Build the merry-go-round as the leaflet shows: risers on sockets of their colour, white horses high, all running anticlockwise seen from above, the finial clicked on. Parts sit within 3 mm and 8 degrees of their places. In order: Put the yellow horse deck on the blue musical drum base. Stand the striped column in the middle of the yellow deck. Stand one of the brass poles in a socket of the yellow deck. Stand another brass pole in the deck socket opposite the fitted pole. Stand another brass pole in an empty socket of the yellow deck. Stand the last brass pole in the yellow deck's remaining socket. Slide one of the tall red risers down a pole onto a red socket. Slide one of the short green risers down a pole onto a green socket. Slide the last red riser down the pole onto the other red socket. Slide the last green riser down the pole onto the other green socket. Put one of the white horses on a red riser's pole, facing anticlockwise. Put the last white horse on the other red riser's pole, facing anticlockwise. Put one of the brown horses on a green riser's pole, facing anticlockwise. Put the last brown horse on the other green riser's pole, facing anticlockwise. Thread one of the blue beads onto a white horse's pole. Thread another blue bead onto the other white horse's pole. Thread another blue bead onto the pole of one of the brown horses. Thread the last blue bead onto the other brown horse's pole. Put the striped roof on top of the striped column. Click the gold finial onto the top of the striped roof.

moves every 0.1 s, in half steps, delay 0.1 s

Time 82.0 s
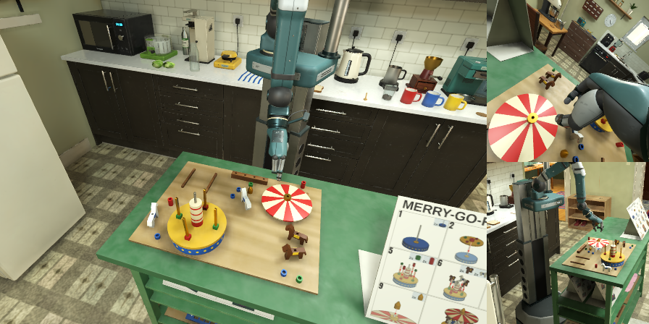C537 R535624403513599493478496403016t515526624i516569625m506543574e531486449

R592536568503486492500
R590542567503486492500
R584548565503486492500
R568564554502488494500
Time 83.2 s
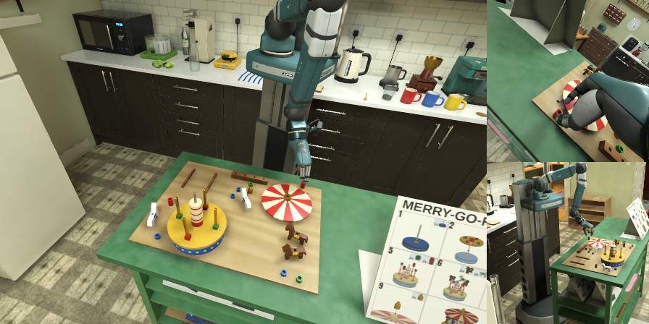C537 R561646423521598499493500400015t515526624i516569625m506543574e552507439

R500534500
R499520502
hold
hold
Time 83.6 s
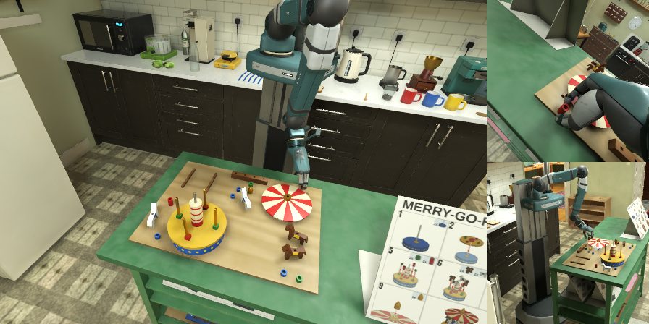C537 R561652424521598499493500400015t515526624i516569625m506543574e552514436

hold
Rt500504500i500495500
hold
Ri500495500
Rt500503501i500495500
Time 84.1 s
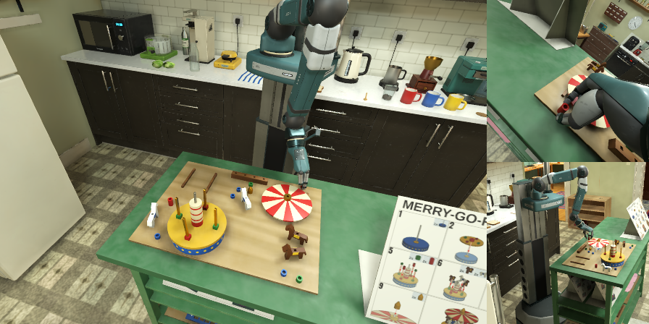C537 R561652424521598499493500400010t515529624i516565626m506543574e552515436

Rt500503501i500495500
Rt500504500i500494500
Rt500506500i501494500
Rt500502499i500498499
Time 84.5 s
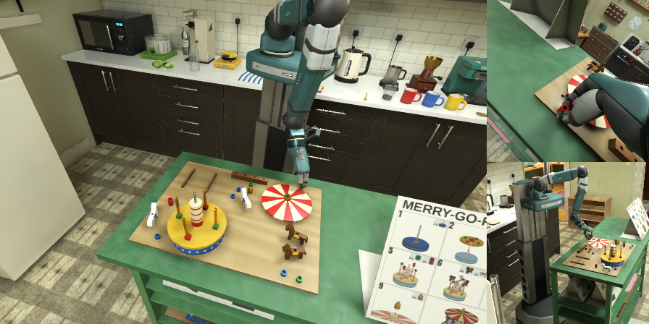C537 R561652424521598499493500400005t515532625i516559626m506543574e552515436

Rt500505498i501495498m500500499
Rt500509497i501491496m500500497
Rt501511497i502489497
Ri502490497m500500497
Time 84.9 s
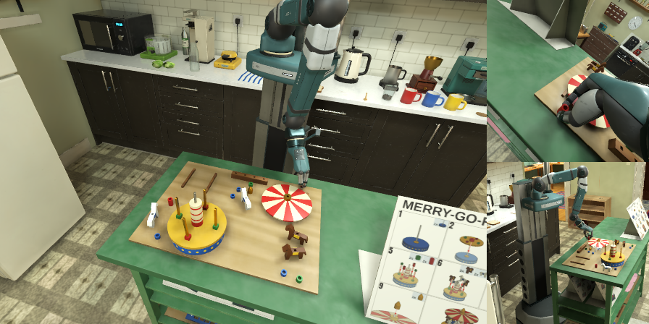C537 R561652424521598499493500400003t515533624i516558625m506544572e552515436

R494486498500502500500m500500497
R486458495500504500500m500500497
R467436487500510500500m500500497
R441428476500518500500
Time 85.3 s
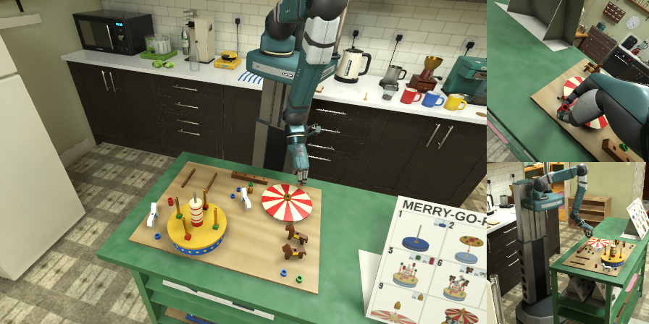C537 R560647423521598498491500400003t515533624i516558626m506544569e551511437

R419430466500524500500m500500497
R407436458500526500500
R403440458500526500500
R403442458500526500500m500500497
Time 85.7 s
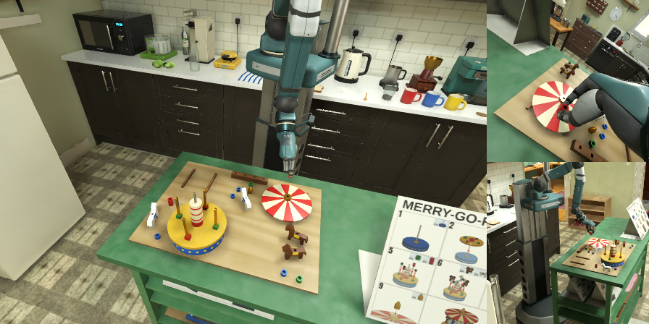C537 R544633416520598495475500403003t515533624i517558626m506544566e538496442

R401444457500526500500
R400446455500524500500
R397448456502522501500m500501499
R397452456502522501500
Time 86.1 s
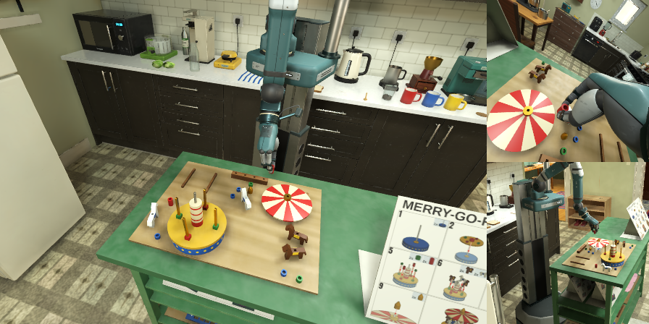C537 R524621407519598491458500409003t515533624i517558626m506544563e526484450

R395454455500522500500
R394456454499520502500
R394460454499518502500
R392464455499518502500
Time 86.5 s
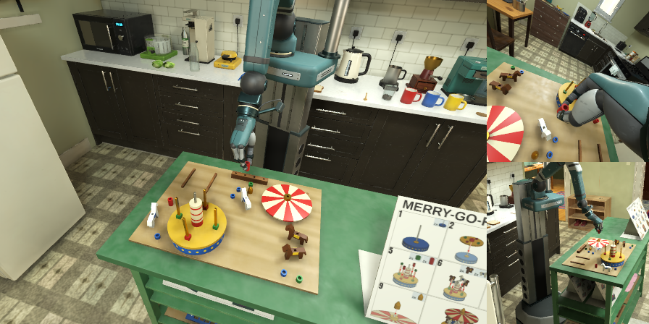C537 R504612397518598489445500417003t515533624i517558626m506545563e517479457

R392470455500518500500
R391476454500518500500
R400498458500514500500
R419534469499510502500
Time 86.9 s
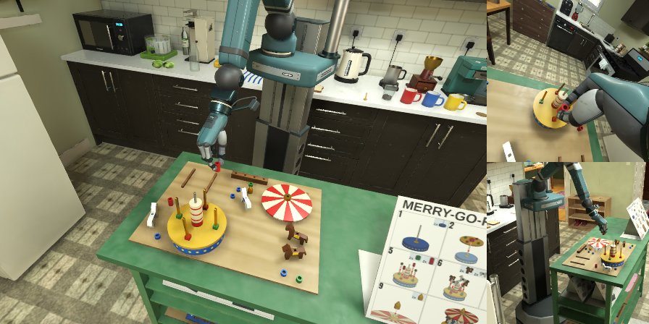C537 R482606387517598487435501424003t515533624i517558626m506545563e509479459

R448546481499506502500
R474530492
Rt502510497
hold
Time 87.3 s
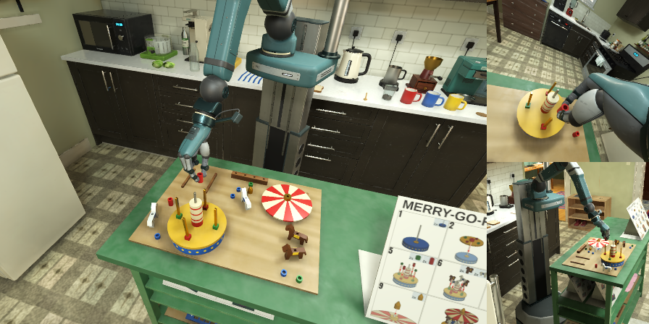C537 R473613383515598486432500427003t515533624i517558626m506545563e503487455

hold
hold
hold
hold
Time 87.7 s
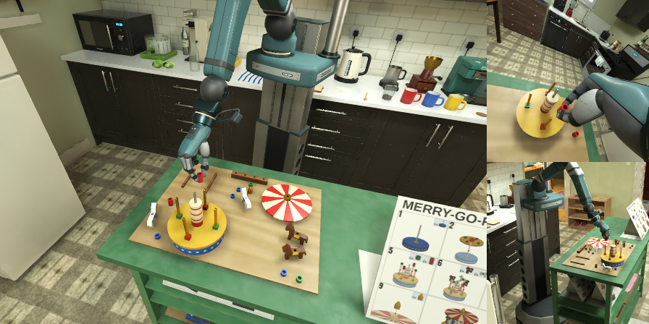C537 R473613383515598486432500427003t516533624i517558626m506545563e503487455

hold
R507516500
R514532500500498500500
R516532501
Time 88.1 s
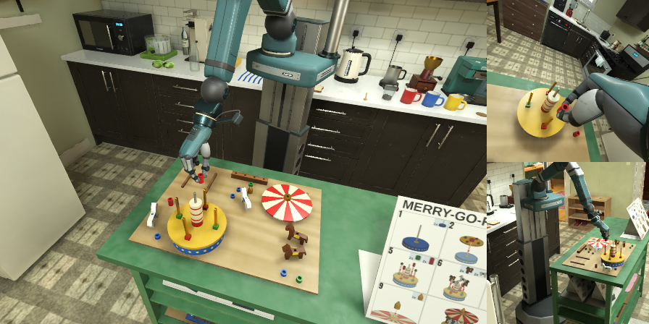C537 R474615384515598486432500427003t516533624i517558626m506545563e503488455

R511520502500498500500
R503514502
R500514500
R497514498
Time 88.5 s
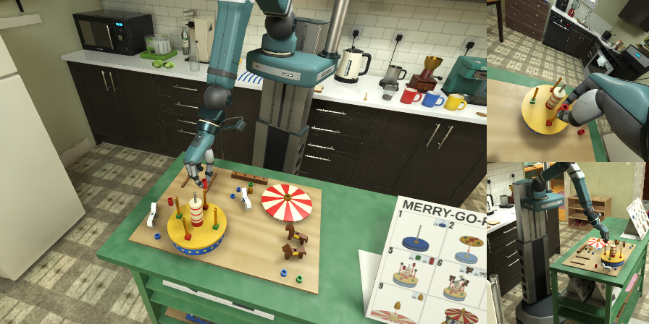C537 R476619384515598486433500426003t516533624i517558626m506545563e503491453

R497512498
R497510501
R499510502
hold
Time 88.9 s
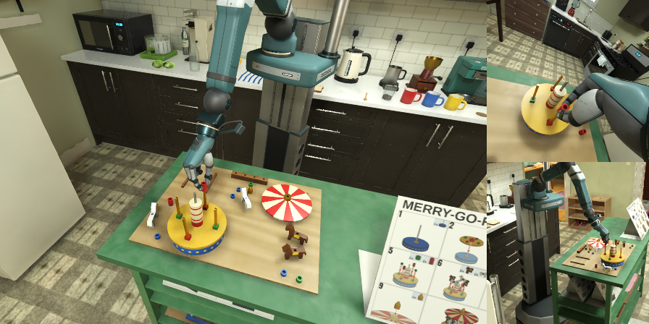C537 R475622383515598486433500426003t516533624i517558626m506545563e502493451

hold
hold
R500500500
R500502500
R500510500
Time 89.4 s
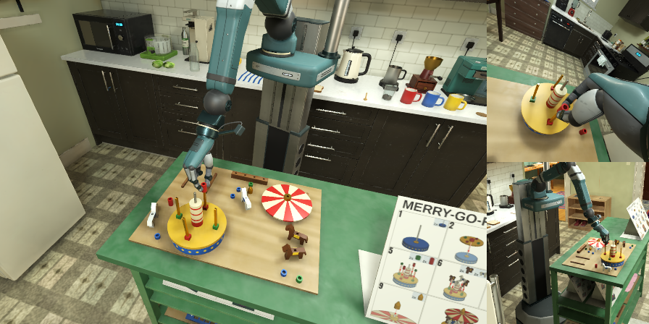C537 R475623383515598486433500426003t516533624i517558626m506545563e502494451

R499522502
R499538502
R499548502
R500552500
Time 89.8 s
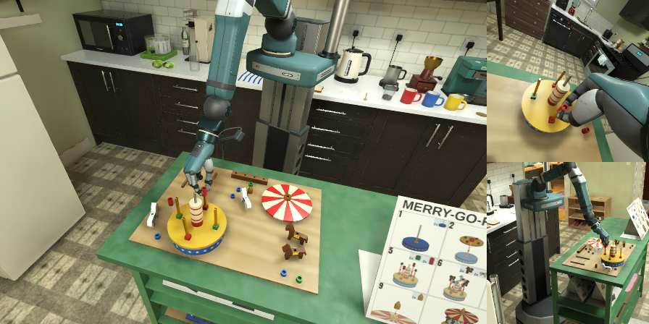C537 R475628384515598486433500426003t516533624i517558626m506545563e501497450

R500550500
R499540502
R499526502
R499514502
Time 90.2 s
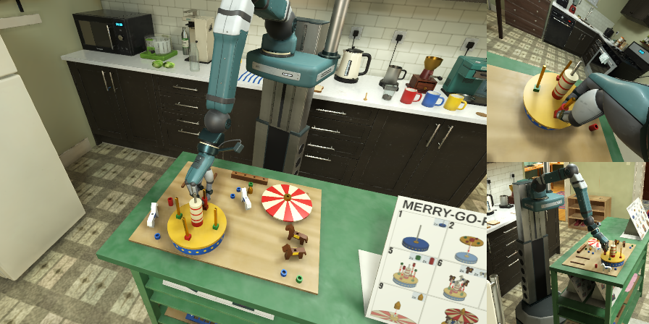C537 R475637384515598486433500426003t516533624i517558626m506545563e500505446

R500504500
hold
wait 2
Rt501507498i500492497
R500498500t500502499i500497499
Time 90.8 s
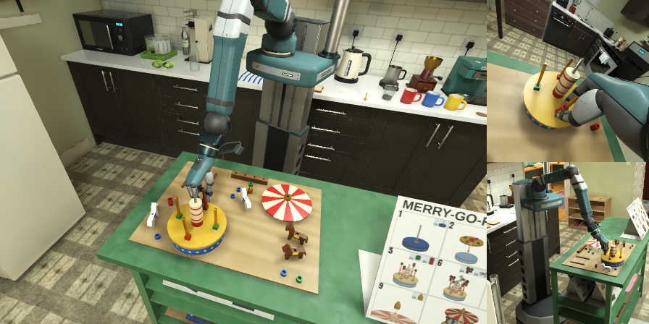C537 R475638384515598486433500426003t516533624i517558626m506545563e499507446

R500494500t500499500i500501500
R500490500t500497500i500503500
R499472502t500496500i500505500
R500448500t500492500i500510500m500498503
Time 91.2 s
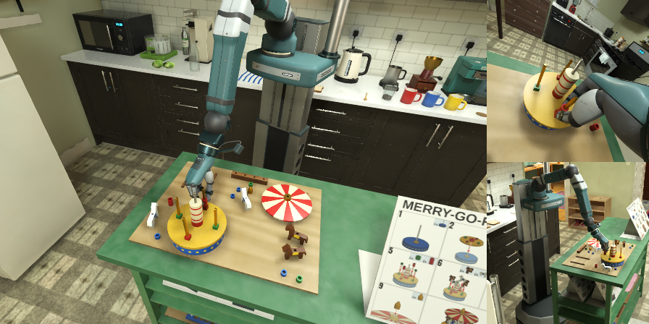C537 R475637384515598486433500426006t516531624i516560626m507545563e500506446

R504418498t499495500i499508500m500497505
R514404490500496500500t499498500i499504500m500500506
R539418471502488501500m500500506
R567446452503480502500m500500503
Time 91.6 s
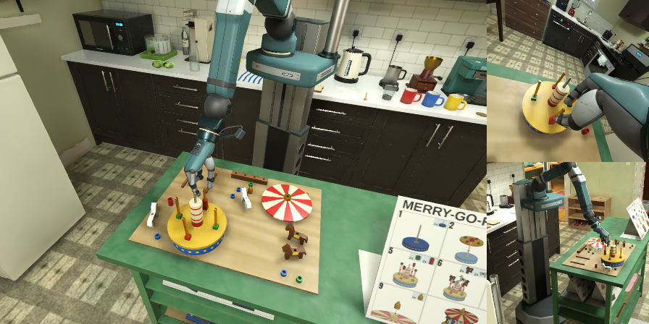C537 R476623383515598486434499425015t515525624i515568626m507543567e503494451

R587478436503476502500m500500502
R594502431502476501500m500500502
R594518431502476501500
R594522431502478501500m500500502
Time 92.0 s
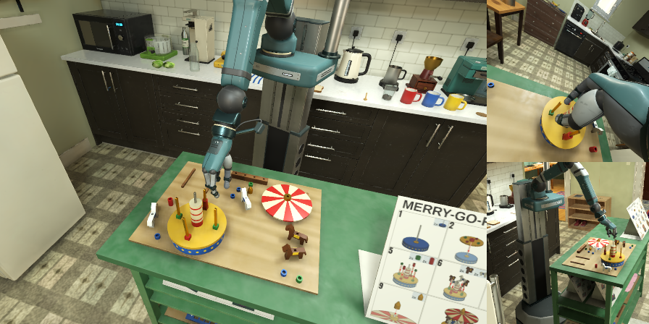C537 R492617372515598490446500416015t515526624i515568626m507543571e512492448

R594526431500478500500m500500502
R592530432499480502500m500501502
R590534433499480502500
R590534433500482500500
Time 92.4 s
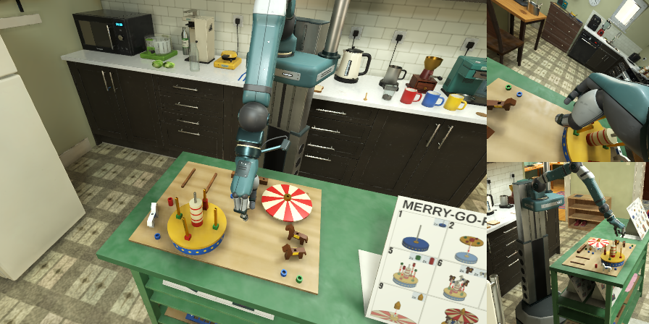C537 R510622358516599493459500409015t515526624i515568626m507543574e520500441

R590536433500482500500
R589536435499484502500
R586542435499484502500
R581552439499486502500
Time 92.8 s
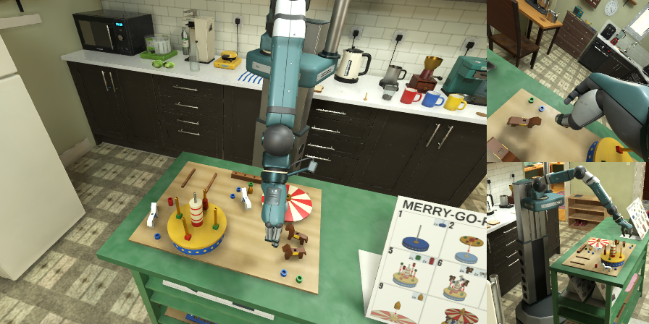C537 R530630343515599496473501404015t515526624i515568626m507544574e531518434

R562568453497490501500
R540574469497494501500
R519552486
hold
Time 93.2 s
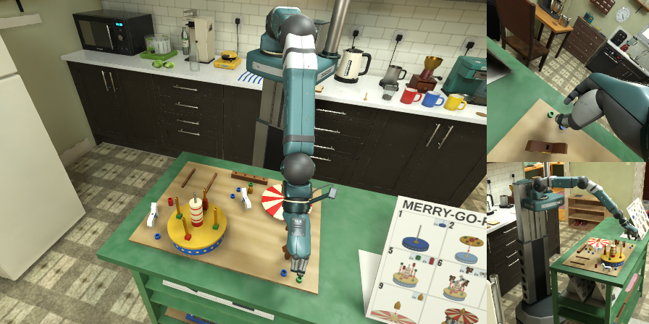C537 R541644334515599498480501402015t515526624i515568626m507544574e535536432

hold
R500500500500500500500
hold
hold
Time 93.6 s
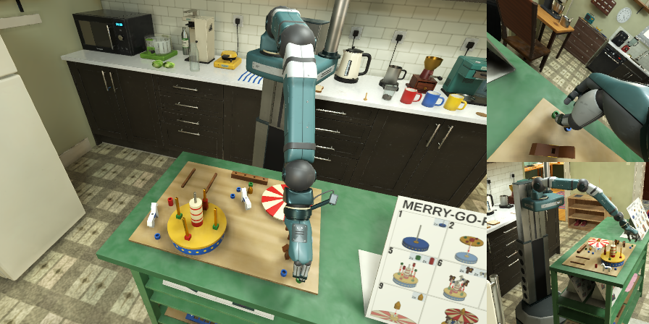C537 R542644334515599497480500402015t515526624i515568626m507544574e536536432

R499522502
R499542502
R500548500
R499536497
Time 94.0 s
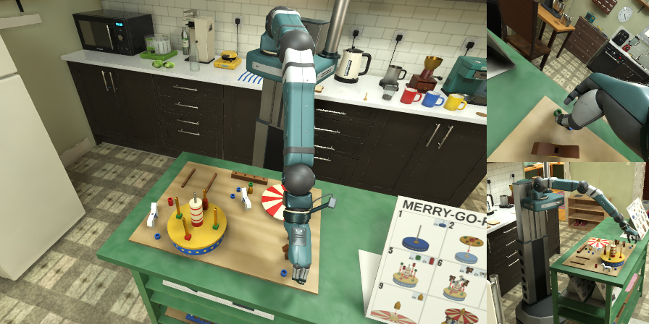C537 R542649334515599497480501402015t515526624i515568626m507544574e536541432

R500520500
hold
hold
hold
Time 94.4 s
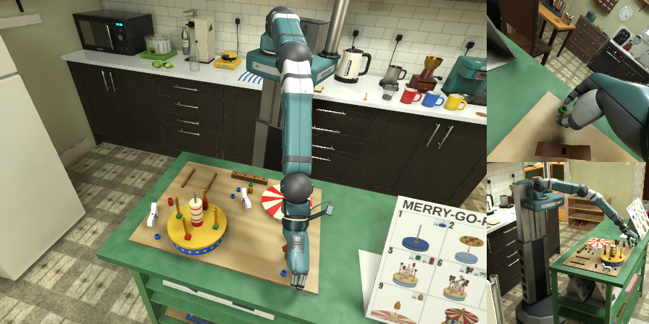C537 R542654334515599497480500402015t515526624i515568626m507544574e536546433

Rt500505500i500494500
hold
Ri500494500
Rt500504500i501494500
Rt500504500i501494500
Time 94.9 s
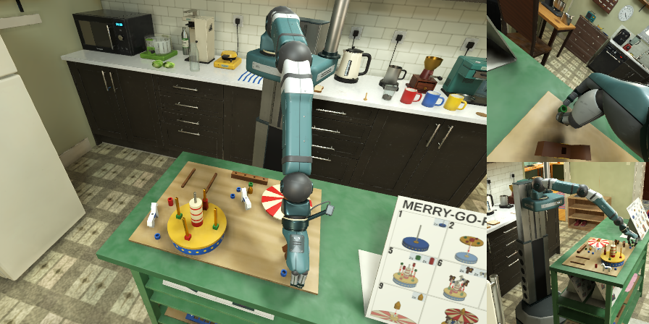C537 R542654334515599497480500402008t515530624i515563626m507544574e536546432

Rt500504500i501494500
Rt500501500i500497499
Rt500505498i501493497m500500499
Rt501509497i502490496m500500497
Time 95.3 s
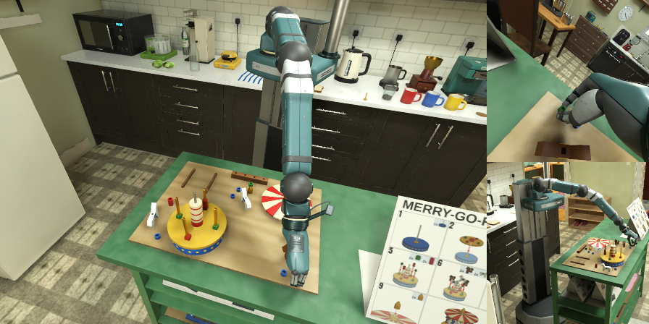C537 R542653333515599497480500402004t515532625i516559626m507544574e536546432

Rt501511496i502490496
R497496501t501511497m500500497
R492472504m500500497
R483444510500502500500i501490497m500500497
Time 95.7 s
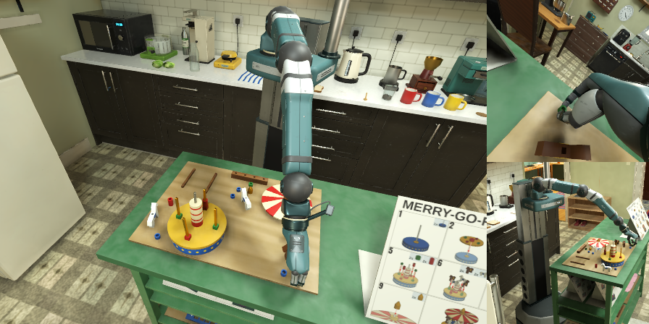C537 R542653334515599497480500402003t515533624i516557625m507544571e536546432

R463422518498506499500m500500497
R442416531500510500500
R429416536500512500500m500500497
R422420539502512501500
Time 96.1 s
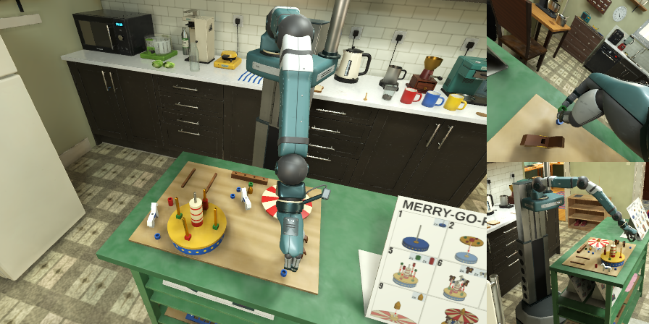C537 R535640337515599496476499403003t515533624i516558625m507544568e532528432

R418424541503514499500
R416428544503514499500m500500497
R412432547502516501500
R408438549502516501500
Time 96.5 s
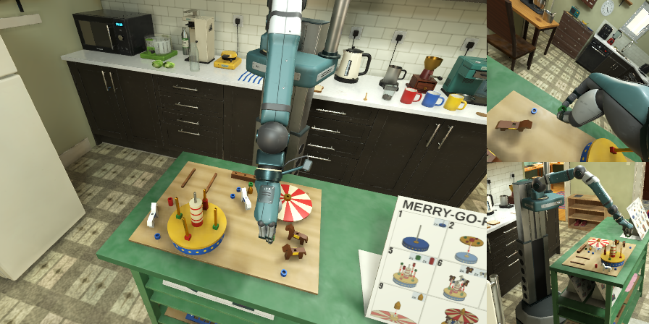C537 R519624345515599494467500406003t515533624i516558625m507544565e525509437

R406446552502516501500m500501499
R406454556502518501500
R403464560501518498500
R405478561501518498500
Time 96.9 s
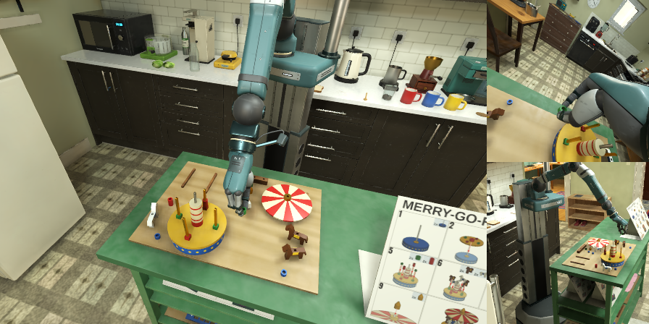C537 R499612357514599492455500411004t515533624i516558625m507545563e515493446

R419514554502516501500
R442544543502512501500
R467540523
hold
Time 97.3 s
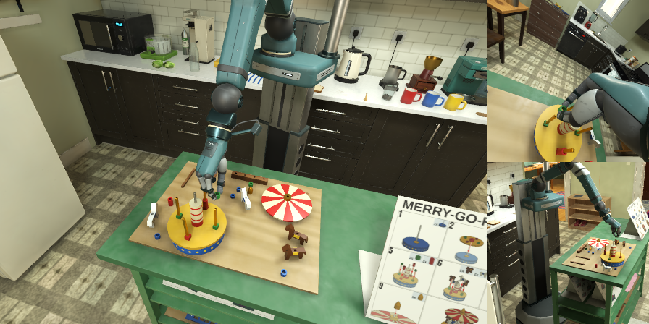C537 R485616367513599492446500416004t515533624i516558625m507545563e509494448

R496500502
hold
hold
hold
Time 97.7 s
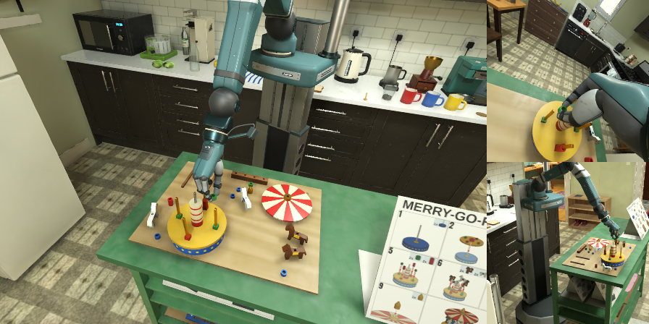C537 R484616368513599492446500416004t515533624i516558625m507545563e509494448

R506514495
R514524490500498500500
R514524490
R509516494500498500500
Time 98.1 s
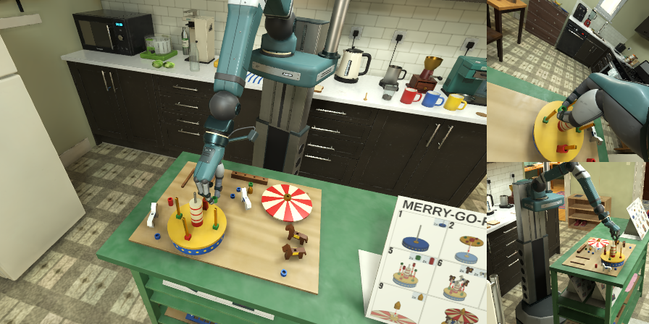C537 R485619367513599492446500416004t515533624i516558625m507545563e509496446

R504512498
R498512499
R497512498
R497512498
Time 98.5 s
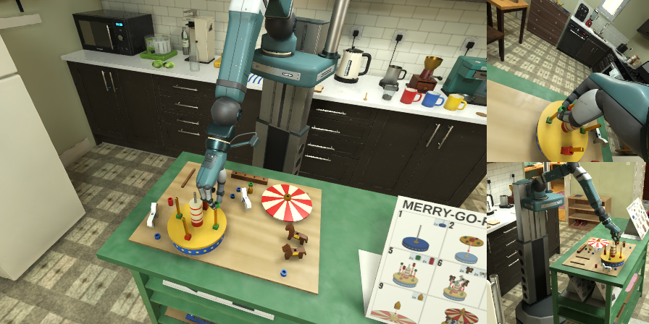C537 R486622366513599492447500415004t515533624i516558625m507545563e509499445

R500512500
R500510500
R500506500
hold
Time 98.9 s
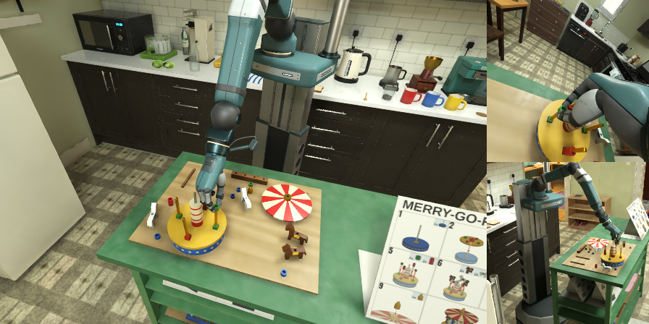C537 R486624366513599492447500415004t515533624i516558625m507545563e508501444

hold
R500512500502492504500
R498528499504486508500
R498546499504488508500
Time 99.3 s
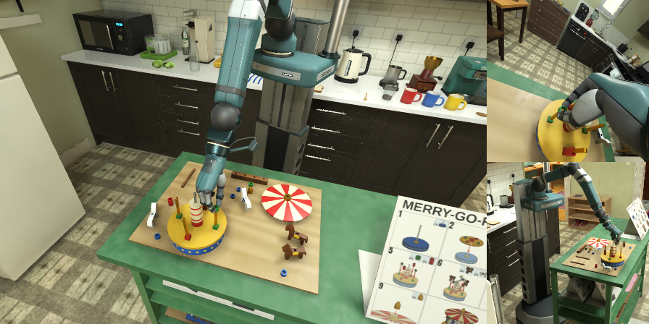C537 R486625366512599493448500414004t515533624i516558625m507545563e508502444

R498556499
R500550500t502511497
R501536503
R501518503
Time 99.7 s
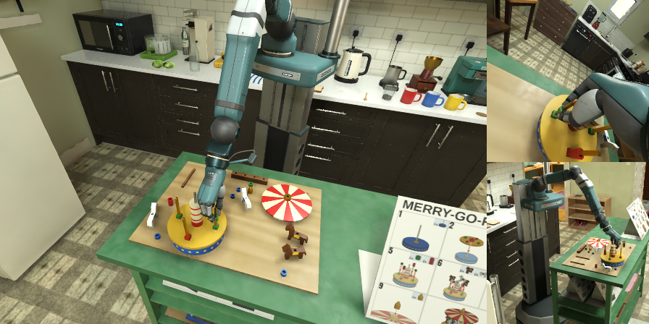C537 R485636365509599495453500412004t515533624i516558625m507545563e507511441

hold
hold
hold
Rt501505499i501495499
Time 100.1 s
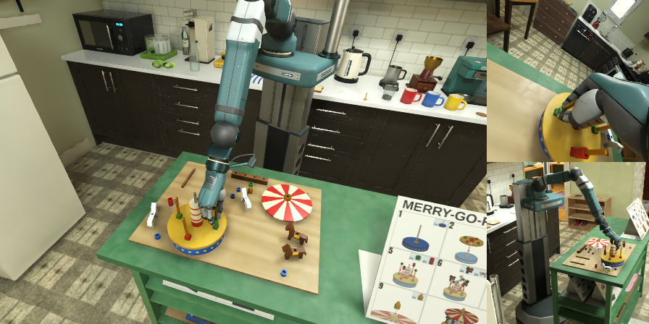C537 R485637366509599495453500412003t516533624i516558626m507545563e507512441

R500498500t499500500i500499500
R500494500t500498500i500502500
R500490500t500496500i499504500
R500470500t500492500i499510499m500500502
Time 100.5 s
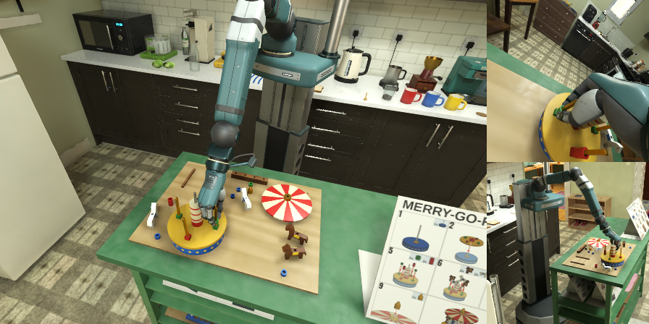C537 R485637366509599495453500412006t515531624i516559626m507545563e507511441

R500448500m500501504
R496418502500502500500t500497500i500505500m499500505
R489400509500504500500m499498508
R466404528499512497500
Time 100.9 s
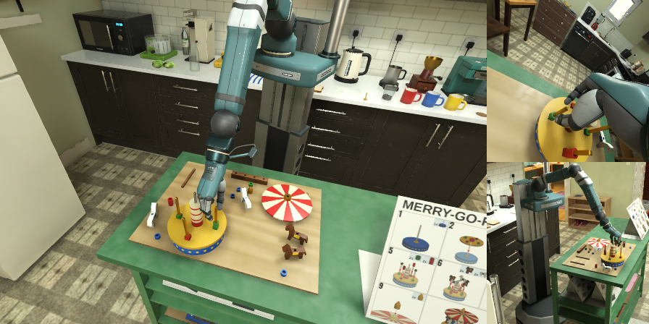C537 R485627366509599495453500412017t515525624i515568625m507545567e508503443

R443424548497520493500t500501500m500499504
R422458561496528492500m500500502
R410490567496532492500m500500502
R408520568496532492500
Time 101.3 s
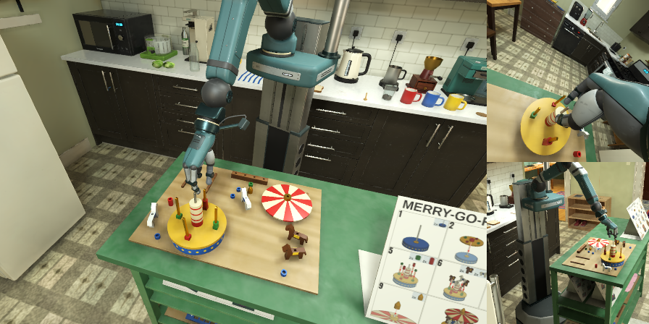C537 R475611374511599491442499419015t515526624i515568626m506543573e505490452

R407536565495530494500
R411552563495528497500
R418564560495526497500
R432580553495524497500
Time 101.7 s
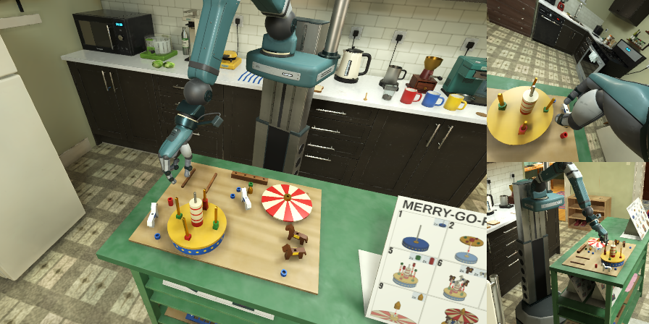C537 R457618386513598485425500433015t515526624i515568626m506543574e495493456

R446592543495522497500
R465598534495516497500
R477592526497512498500
R490558515
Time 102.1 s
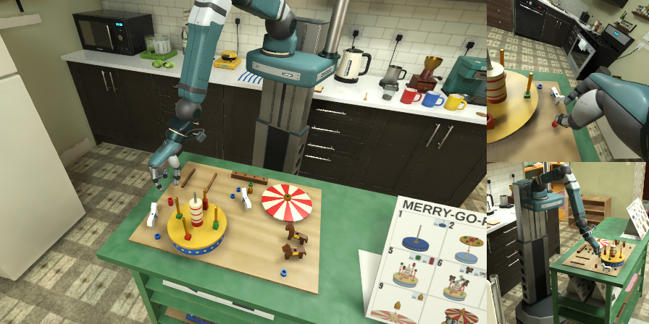C537 R446635395514597479416500445015t515526624i515568626m506543574e486506455

R495522507
hold
R499500502
R499504502
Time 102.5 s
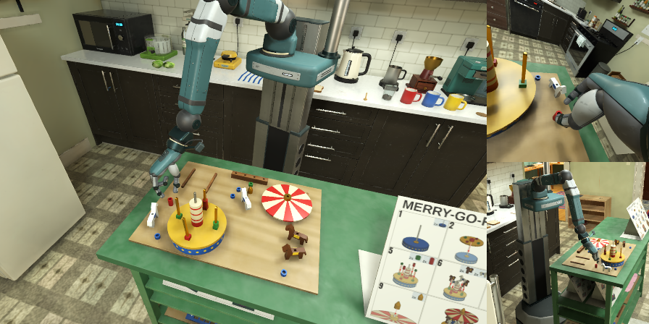C537 R445643397514597478415500448015t515526624i515568626m506543574e483512454

R500522500
R500540500
R500546500
R500536500
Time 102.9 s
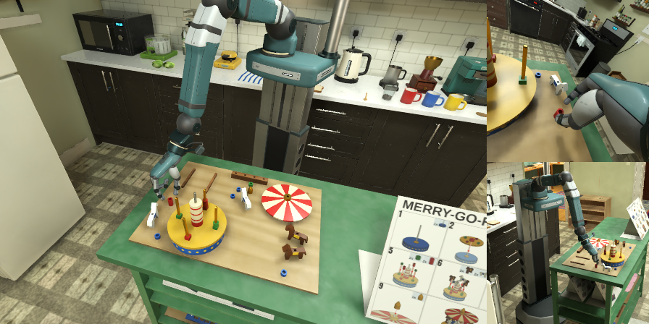C537 R445647397514597479415500447015t515526624i515568626m506543574e483516453

R500520500
hold
hold
hold
